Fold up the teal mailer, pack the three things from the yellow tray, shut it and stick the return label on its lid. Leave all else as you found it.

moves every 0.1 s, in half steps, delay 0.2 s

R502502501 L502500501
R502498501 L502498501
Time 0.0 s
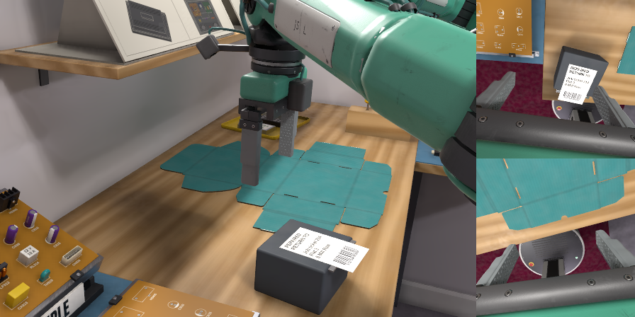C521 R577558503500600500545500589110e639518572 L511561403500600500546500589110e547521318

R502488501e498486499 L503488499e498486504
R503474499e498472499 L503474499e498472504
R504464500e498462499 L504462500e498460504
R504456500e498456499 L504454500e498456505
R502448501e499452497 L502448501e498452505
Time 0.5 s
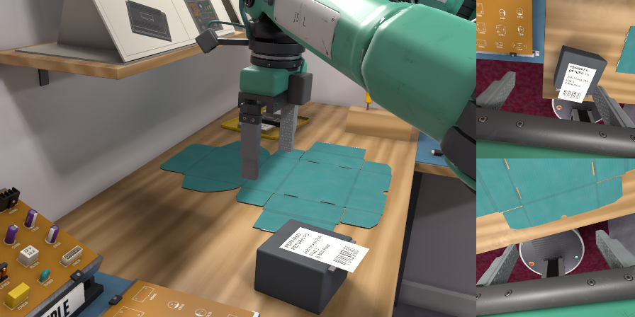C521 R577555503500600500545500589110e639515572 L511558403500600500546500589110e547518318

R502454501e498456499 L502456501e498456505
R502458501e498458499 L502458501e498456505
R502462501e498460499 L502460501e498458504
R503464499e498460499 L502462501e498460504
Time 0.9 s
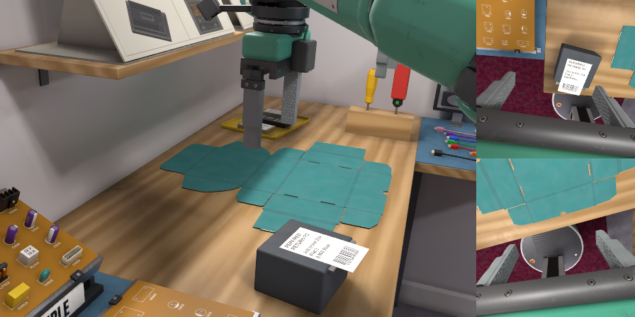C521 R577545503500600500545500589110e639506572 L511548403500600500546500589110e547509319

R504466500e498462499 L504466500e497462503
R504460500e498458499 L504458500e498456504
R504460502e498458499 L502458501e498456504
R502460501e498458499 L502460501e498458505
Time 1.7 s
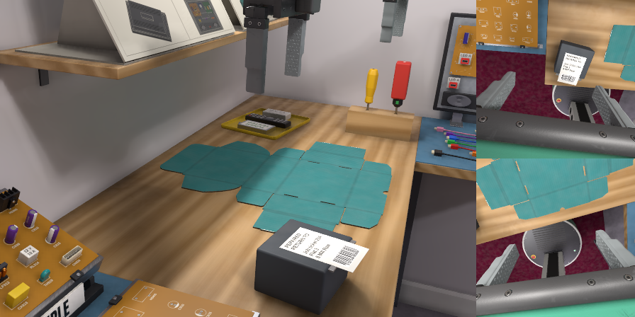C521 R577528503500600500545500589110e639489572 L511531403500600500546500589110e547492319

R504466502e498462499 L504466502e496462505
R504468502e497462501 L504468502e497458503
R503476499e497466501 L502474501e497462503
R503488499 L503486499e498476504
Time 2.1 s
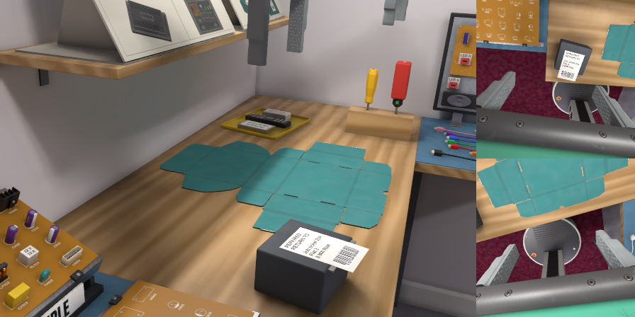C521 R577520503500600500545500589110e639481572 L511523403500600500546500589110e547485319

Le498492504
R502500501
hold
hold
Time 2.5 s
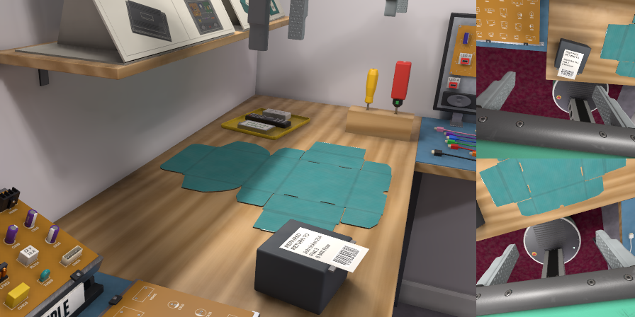C521 R577517503500600500545500589110e639477572 L511520403500600500546500589110e547480318

hold
B501497506
B502489520
B504479538
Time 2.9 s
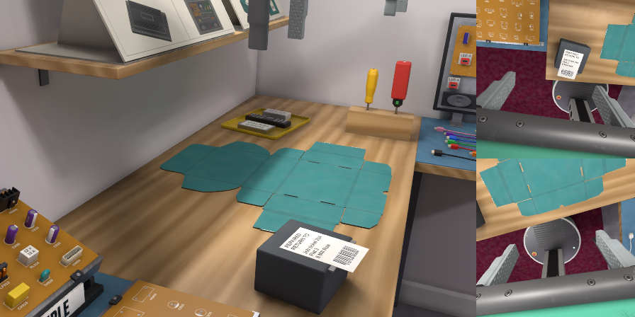C521 R577517503500600500545500589110e638476572 L511519403500600500546500589110e547480318

B506471552
B508467560
B508467560
B507472551
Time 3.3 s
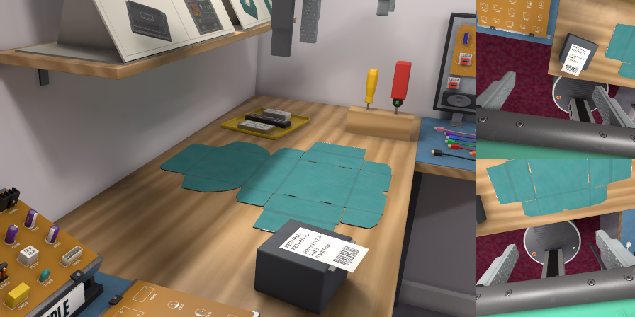C521 R570517501500600500534500594110e626476576 L517519393500600500535500594110e559480314

B505481536
B502491518
hold
hold
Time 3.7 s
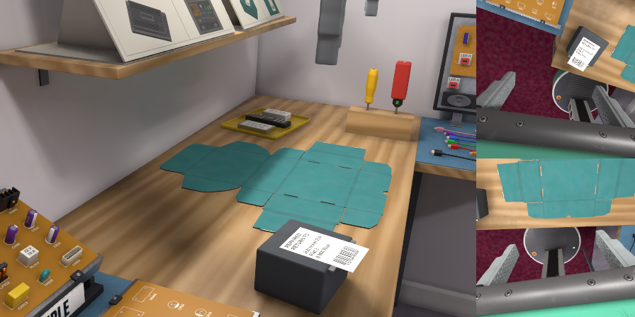C521 R563517498500600500521500598110e606476579 L524519384500600500522500598110e579480311

hold
hold
hold
hold
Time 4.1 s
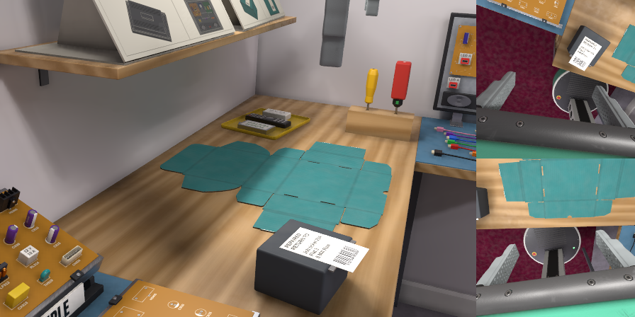C521 R563517497500600500521500598110e605476579 L525519383500600500522500598110e580480310

hold
hold
R497532531500500500460 L501526540500500500460
R489564563501502503460 L499550579499502502460
R485582581501504503460 L497562602501502503460
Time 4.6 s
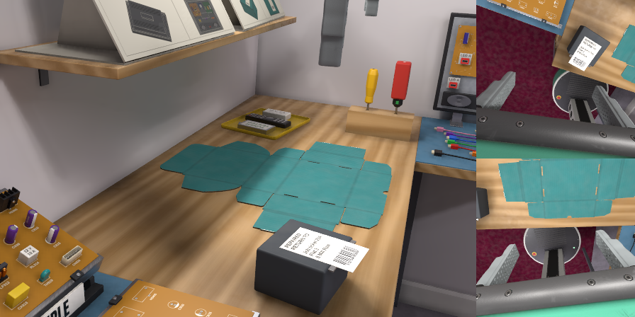C521 R563517497500600500521500598110e605476579 L524519384500600500522500598110e580480310

R487580582500504504460 L499560603501504503460e444502560
R487576576500504504460 L500562597503504503460e448500562
R488574574502504505460 L501560595502504505460
R488576574502504505500 L499560594502504505500
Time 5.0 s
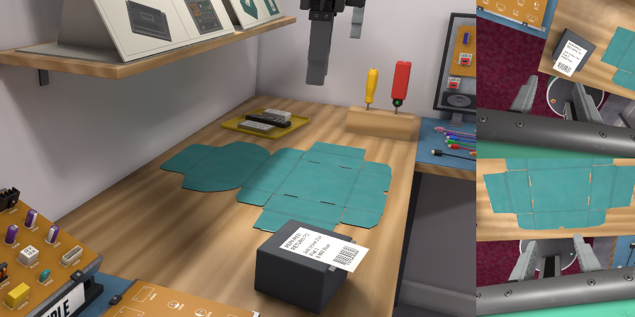C521 R559531511498600500523500597040e613486587 L523531402499600500523500597039e570480320

R487576576502506505500e539528525 L498562596
R486576575502506505500 L498562596503504503500
R486576575502504505500 L499560594502504505500
R488576574502504505500 L500560592502504505500e460520583
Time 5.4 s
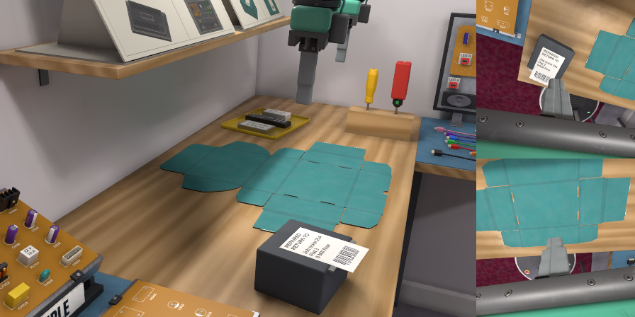C521 R556547527495600501526500596000e623494594 L523544422496600501526500597000e559483335

R486576573502504505500 L499560594e463518591
R486576573502504505500 L499562594503504503500
R486576573503504503500 L497560593502504505500
R486574573503506503500 L498560591502504505500
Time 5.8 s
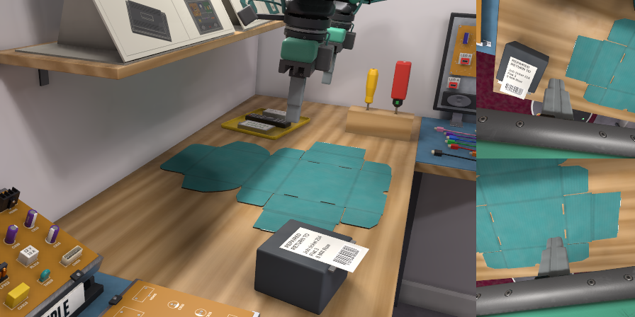C521 R553563543492600502529500596000e631500598 L522556442494600502528500596000e550487353

R486574573502506505500 L500560592503504503500
R486574573502504505500e512518503 L499562594503504503500e486534597
R487574571502504505500e504518500 L497560593502504505500
R487576571e501520498 L497560593502504505500
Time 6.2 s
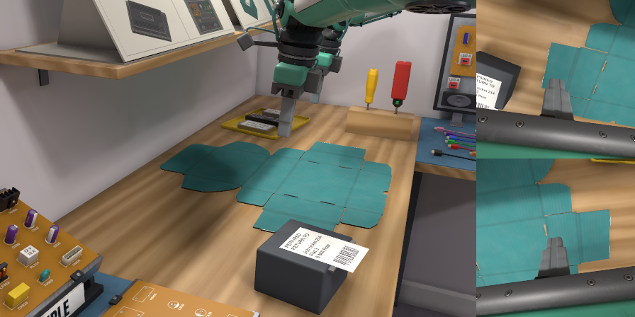C521 R549579559489599504533500594000e636506600 L521569462491600503531500595000e545495372

R487572567 L498560591502504505500
R492542542 L496560591
R499514513 L496560591503504503500
L498560591e524546606
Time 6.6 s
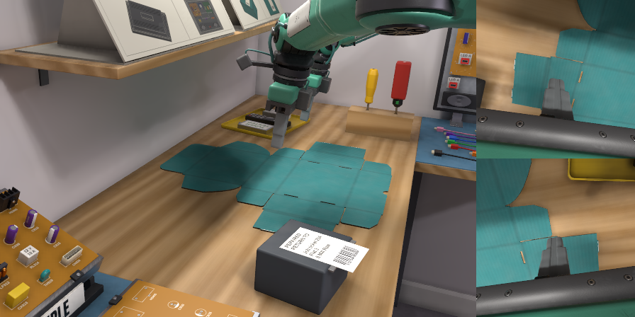C521 R546595574487599504535500594000e637510600 L520582483489599504534500594000e544503392

L498556585
L499534555501500503500
hold
L497500497
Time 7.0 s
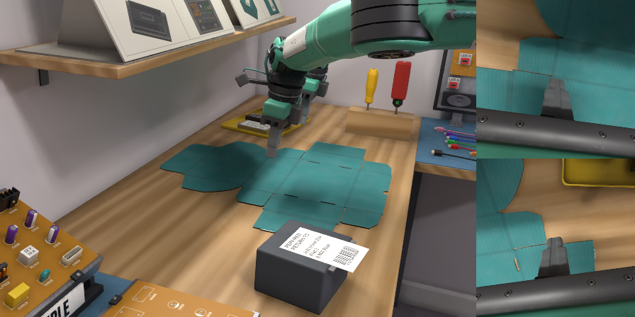C521 R546597576487599505535500594000e637511600 L520594502488599505535500593000e549513413

hold
hold
hold
hold
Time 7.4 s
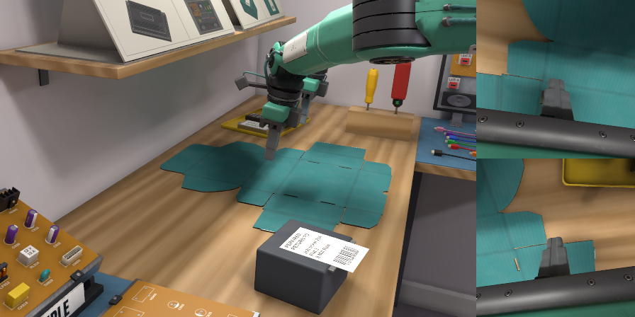C521 R546596576487599505535500594000e637511600 L519596505487599505535500594000e550514416

R502502496 L502500496
hold
R502500496 L502500496
hold
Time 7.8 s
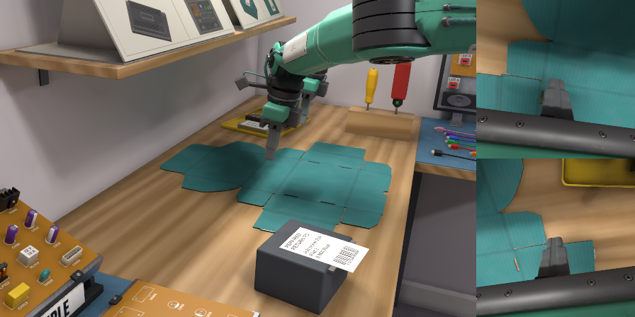C521 R546597576487599505535500594000e637511600 L519596505487599505535500594000e550514416

hold
R501530498 L502532496
R502560496 L502562496
R502572496 L502574496
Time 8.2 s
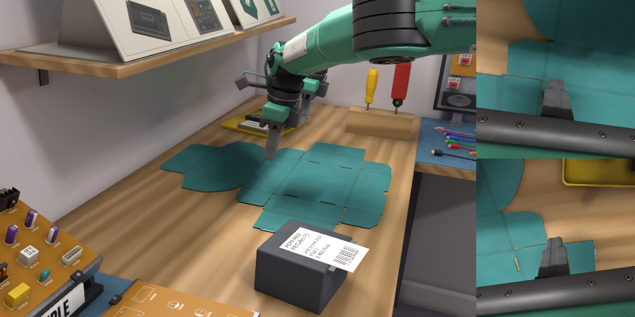C521 R546597576487599505535500594000e637511600 L519596505487599505535500594000e550514416

R501562498 L499562497
R503546499 L502546496e511524518
R503534497 L503536497
R503522499 L503530499
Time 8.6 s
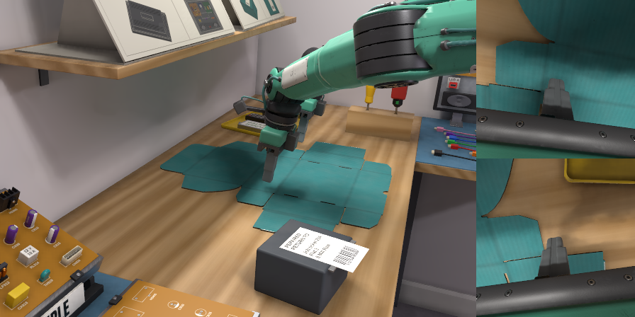C521 R545611576487599504535500594000e634516598 L519610504487599505535500594000e553523418

R501518498 L503532499
L501530498
hold
hold
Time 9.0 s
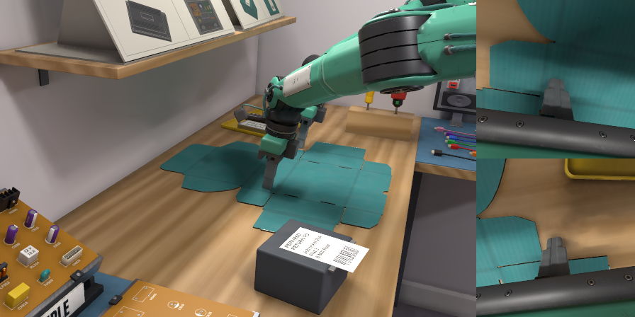C521 R546614576487599505535500594000e632518597 L519613504486599505535500594000e554525420

R493508481500502500500
R489504466
R487500466500502500500
R491494481
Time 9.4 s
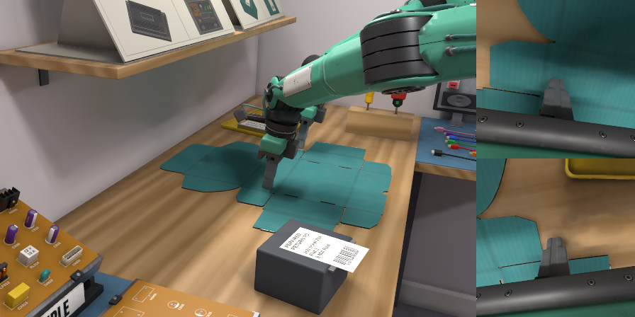C521 R545614574487599505536500593000e632519597 L519613504487599505535500594000e555525421

R493480486
R492466483
R487456474495498502500
R485452467
